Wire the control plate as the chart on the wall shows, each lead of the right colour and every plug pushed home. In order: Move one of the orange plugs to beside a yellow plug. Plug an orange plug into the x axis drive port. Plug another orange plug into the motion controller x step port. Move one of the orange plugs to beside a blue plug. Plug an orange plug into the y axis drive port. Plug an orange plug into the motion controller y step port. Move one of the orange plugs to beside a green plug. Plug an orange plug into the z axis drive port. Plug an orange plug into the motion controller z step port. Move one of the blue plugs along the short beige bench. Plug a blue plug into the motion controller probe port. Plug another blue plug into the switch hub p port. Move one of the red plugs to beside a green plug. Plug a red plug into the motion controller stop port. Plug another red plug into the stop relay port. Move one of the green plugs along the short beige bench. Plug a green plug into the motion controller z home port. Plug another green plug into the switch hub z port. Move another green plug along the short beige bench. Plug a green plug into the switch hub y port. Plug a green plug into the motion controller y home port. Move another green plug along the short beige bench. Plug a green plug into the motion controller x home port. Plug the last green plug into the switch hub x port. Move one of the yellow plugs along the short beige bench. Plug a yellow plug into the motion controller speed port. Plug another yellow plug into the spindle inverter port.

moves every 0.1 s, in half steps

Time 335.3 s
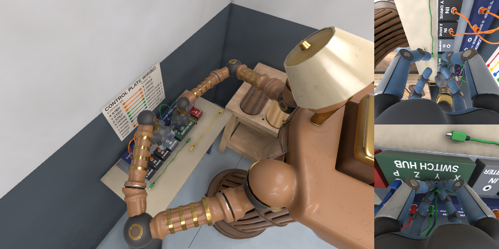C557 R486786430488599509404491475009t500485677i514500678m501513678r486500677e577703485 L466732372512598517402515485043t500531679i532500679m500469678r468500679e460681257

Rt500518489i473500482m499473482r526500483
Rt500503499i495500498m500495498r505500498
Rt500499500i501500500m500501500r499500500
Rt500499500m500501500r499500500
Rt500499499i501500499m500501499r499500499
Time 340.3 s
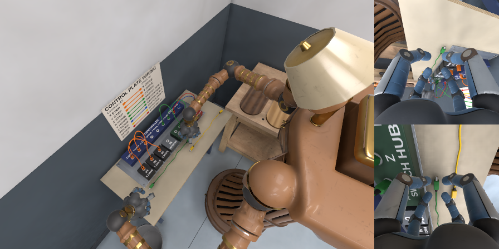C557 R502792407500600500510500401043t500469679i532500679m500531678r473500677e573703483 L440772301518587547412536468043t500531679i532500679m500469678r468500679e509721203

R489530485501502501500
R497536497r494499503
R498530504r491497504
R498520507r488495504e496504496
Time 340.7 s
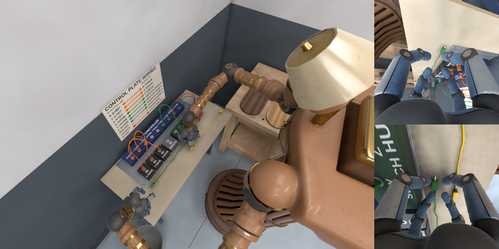C557 R502798405498600500510500401043t500469679i532500679m500531678r477505676e572707481 L440772301518587547412536468043t500531679i532500679m500469678r468500679e509721203

R497514508r486494505
Rr484493505
Rr483493506
Rr481492506
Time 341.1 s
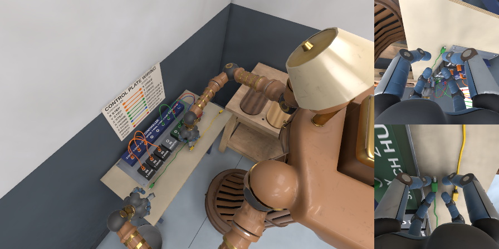C557 R502798405497600500511500401043t500469679i532500679m500531678r477505676e572707481 L440772301518587547412536468043t500531679i532500679m500469678r468500679e509721204

Rr480491506
Rr478490506
Rr478489506
Rr477488506
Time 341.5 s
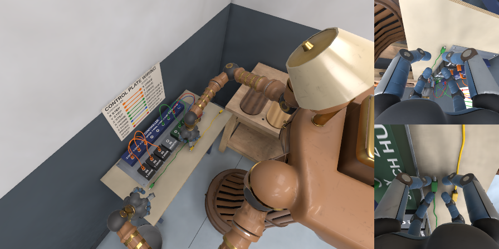C557 R502798405497600500511501401043t500469679i532500679m500531678r474504677e572707481 L440772301518587547412536468043t500531679i532500679m500469678r468500679e509721204

Rr477487505
Rr476487505
R492504512r476487505
R489498515499506490500r476487505
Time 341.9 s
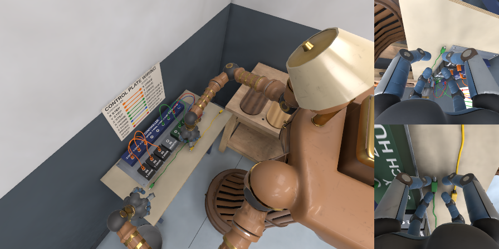C557 R503798405497600500512501401043t500469679i532500679m500531678r472502678e573707481 L440772301518587547412536468043t500531679i532500679m500469678r468500679e509721204

R488486516r476487504
R488468522500508492500r476486504
R493460531499510493500
R505466541r477485503
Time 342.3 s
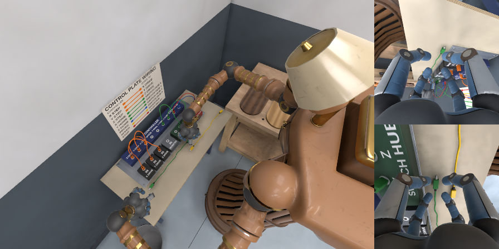C557 R503792407501600500511500401043t500469679i532500679m500531678r465502680e572704482 L440772300518586547412536468043t500531679i532500679m500469678r468500679e509721204

R515478546r479484503
R517492536r484485502
R512498525502506496500r489485502
Rr492485502
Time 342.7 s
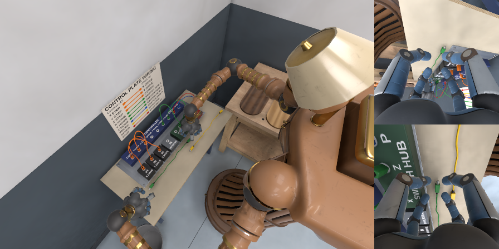C557 R506789412501600499510499400044t500468679i532500679m500531678r458500680e577702486 L440772301518587547412536468043t500531679i532500679m500469678r468500679e509721203

Rr495486502
Rr497487501
Rr498487501
R505500512500506500500r498489501 L502496509497502503500
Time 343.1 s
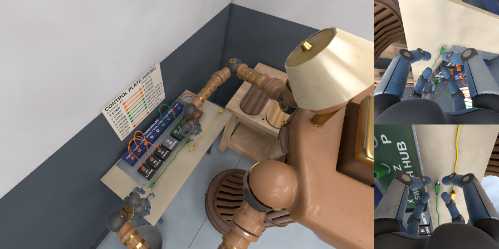C557 R506789413502600499509499400044t500468679i532500679m500531678r463496680e577702486 L440772301518587547412535468043t500531679i532500679m500469678r468500679e509721203

R512494513496514504500r499490501e526502514 L501496518488506505500
R522486515490522509500r499492501e556508525 L498496537475512512500
R537474517484532518500r500493500e595520535 L498496557462520518500
R547466516479540525500r503504499e624530538 L497506568455524522500
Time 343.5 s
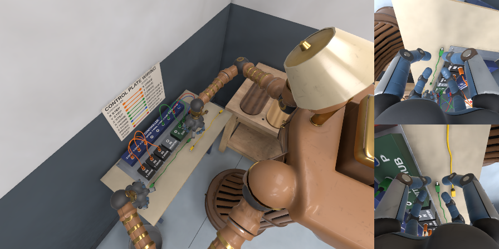C557 R510786415493600493494492401044t500468679i532500679m500531678r462487681e591704491 L439772308514594530407523471043t500531679i532500679m500469678r468500679e498713209

R553464514479542527500r506510498 L497528568455524525500
R552466512483542529500r505511498 L498548557464522522500
R550470511486542529500r504508499 L499564534477514516500
R548486508487538528500 L499564514490506509500
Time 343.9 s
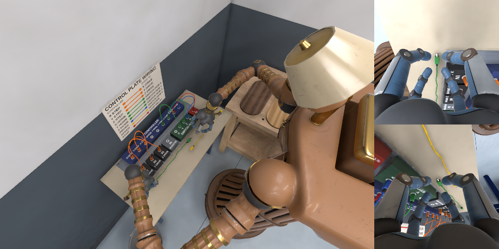C557 R520779418468594486466475409044t500468679i532500679m500531678r468498679e621713495 L437783319502600501402502483043t500531679i532500679m500469678r468500679e482707223

R541514506492530524500 L503546503e495514515
R528530504496520517500 L503524500499500501500e497506508
R513526502498510510500 L501510499
R506516500
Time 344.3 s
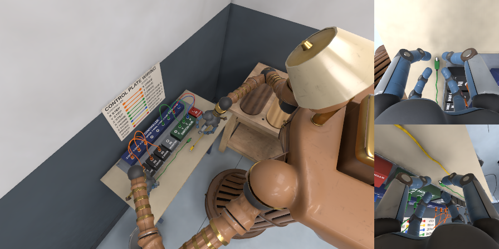C557 R525782419453588488456465417044t500468679i532500679m500531678r469500679e641724490 L438790319500600500401500483043t500531679i532500679m500469678r468500679e481709225

L500500500
R501502499
hold
hold
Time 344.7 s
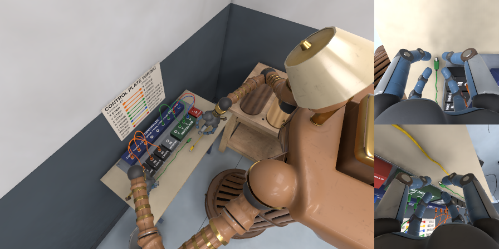C557 R525784419453588488456465417044t500468679i532500679m500531678r469500679e641725490 L437790319500600500401500483043t500531679i532500679m500469678r468500679e481709225

R503498500
L504498502
L509502510
L519506521501502501500
L524514527
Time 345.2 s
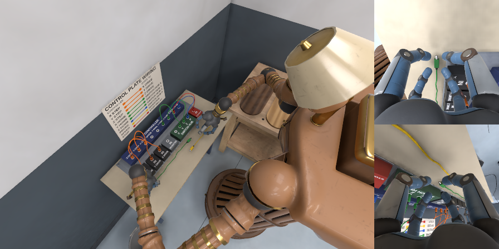C557 R525783419453588488456466417044t500468679i532500679m500531678r469500679e641725490 L439790321500600500401500483043t500531679i532500679m500469678r468500679e481710226

L524522527
L516530518
L508538506r494500502
L500534503r491503503
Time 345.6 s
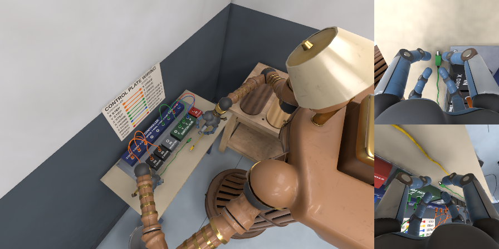C557 R526783419453588488456466417044t500468679i532500679m500531678r469500679e641725490 L443796325499600501401499485043t500531679i532500679m500469678r476495676e482714228

L497522503r489505504
L496514501r487506505
Lr485507505
Lr483507506
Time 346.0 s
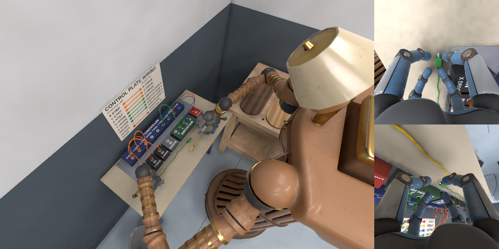C557 R526783419453588488456465417044t500468679i532500679m500531678r469500679e641725490 L443798325499600503401499485043t500531679i532500679m500469678r477493676e483716227

Lr481508506
Lr480509507
Lr478510507
L496510504r477511507
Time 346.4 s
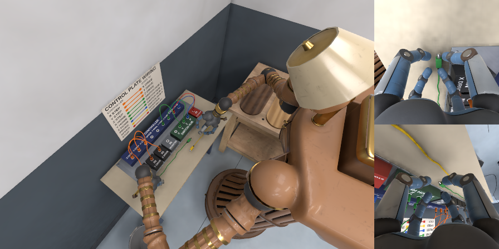C557 R526783418453588488456466417044t500468679i532500679m500531678r469500679e641725490 L443798325499600503401499485043t500531679i532500679m500469678r476493676e483716227

Lr476512507
Lr475513507
Lr474513507
L494506505r473514507
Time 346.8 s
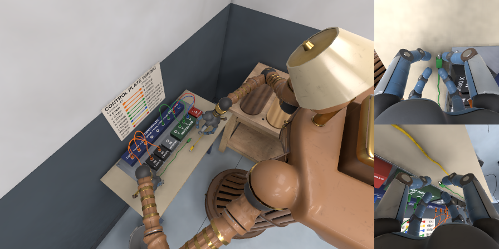C557 R526783418453588488456466417044t500468679i532500679m500531678r469500679e641725490 L443798325499600503401499485043t500531679i532500679m500469678r475494676e483716227

L494500505r472515507
L490488507492496497500r471516507
L487472507492496497500r471517506
L479460500492494497500r473518505
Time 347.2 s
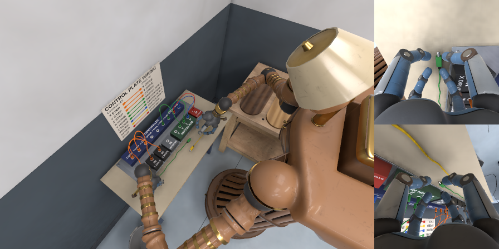C557 R525783418453588488456466417044t500468679i532500679m500531678r469500679e641725490 L443796324500600501401500486043t500531679i532500679m500469678r470495679e481714228

L469464487r475519504
L464474479r479520503
L471488478r483520502
L477496483r487521501
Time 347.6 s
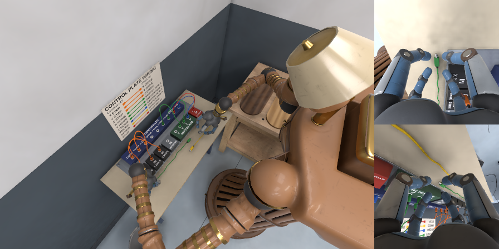C557 R526783419453588488456465417044t500468679i532500679m500531678r469500679e641725490 L439789321501600499401501486043t500531679i532500679m500469678r459496682e480710227

Lr490522501
Lr493522500
Lr506500499
Lr516486497
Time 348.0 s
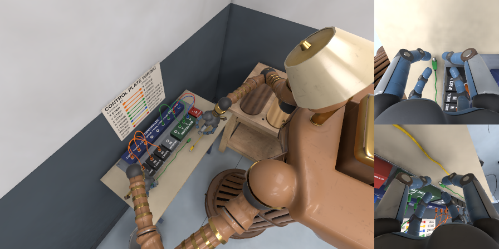C557 R525784419454588488456466417044t500468679i532500679m500531678r469500679e641725490 L436790320501600498401501484044t500531679i532500679m500469678r452516682e480710227

Lr516485497
Lr511490498
L504496496499500501500e494490503
hold
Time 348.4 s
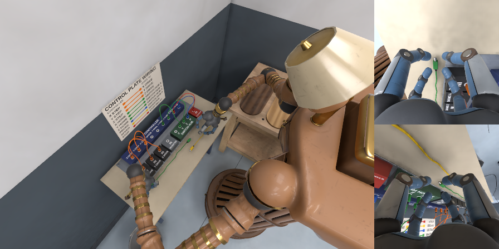C557 R525783419453588488456466417044t500468679i532500679m500531678r469500679e641725490 L437790319501600498401500483044t500531679i532500679m500469678r468501679e480709227

hold
hold
R493500498502492493500 L505484487509494495500
R482500495503482486500e433474518 L507468472519490488500
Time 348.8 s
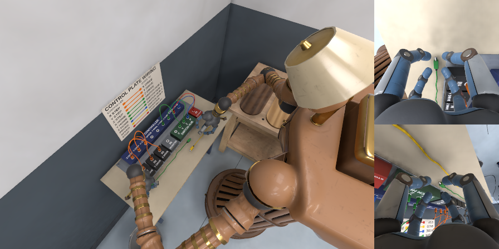C557 R525784419455589488457467416044t500468679i532500679m500531678r469500679e639724491 L437788319502600500402502482044t500531679i532500679m500469679r469500679e481709225

R466502490508470476500e399494506 L506450451532482482500
R455504487513462469500e373518486 L508438438542476478500
R450502484514458468500e359512480 L508438435546476479500
R453504484517458468500e352480484 L508448441545478481500
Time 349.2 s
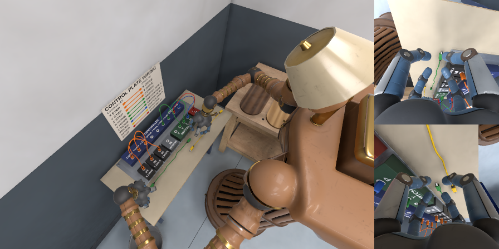C557 R516785416479597486476481405044t500468679i532500679m500531678r469500679e614724490 L439776308514595529407523470043t500531679i532500679m500469679r469500679e498713209

R455508484520460471500e351454482 L509468457533484486500
R455512487522460474500 L507490475520490492500
R465516491518468481500 L505500490510494496500
R482518495510482491500
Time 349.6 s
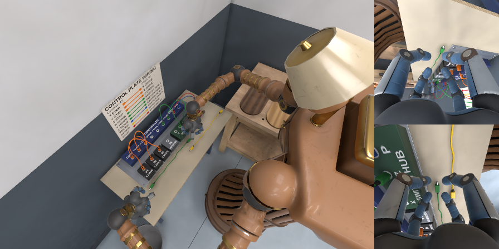C557 R507788414501600497503497400044t500468679i532500679m500531678r469500679e585714485 L440772302517587547412535467043t500531679i532500679m500469679r469500679e509720203

R496514498506492497500
L506496500500500500500
hold
L503498500
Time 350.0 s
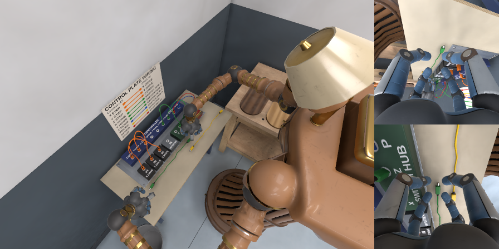C557 R506789413503600500507500400044t500468679i532500679m500531678r469500679e581714484 L440772301517587547412535467043t500531679i532500679m500469679r469500679e509720203

hold
hold
L501498501
L501500504
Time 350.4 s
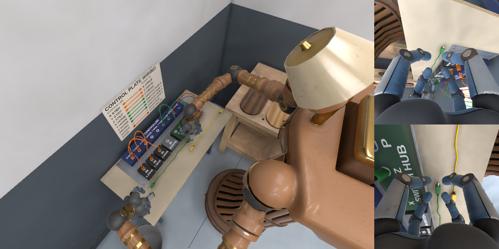C557 R506790413503600500507500400044t500468679i532500679m500531678r469500679e581714484 L440772302517587547412535467043t500531679i532500679m500469679r469500679e509720203

L501500504
hold
hold
R493504490
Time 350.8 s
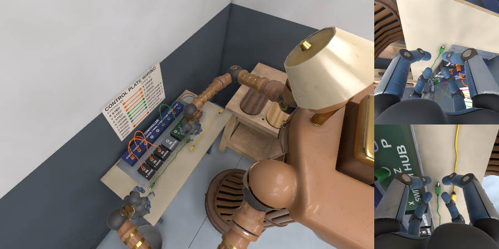C557 R506790413503600500507500400044t500468679i532500679m500531678r469500679e582714484 L440772302517587547412535467043t500531679i532500679m500469679r469500679e509720204

R483508478500502500500
R479516474
R480524475499502501500
R489532485r495499501
